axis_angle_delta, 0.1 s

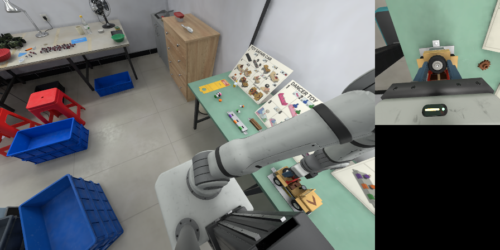R -90 -419 89, 0 0 -100, 0 -100 0, 47. Base. Camera -12 120 757, 51 -24 -83, -42 -91 0

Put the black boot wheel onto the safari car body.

position: 0.0 0.0 -0.7; gripper: 3.7
base: 0.0 0.0 0.0
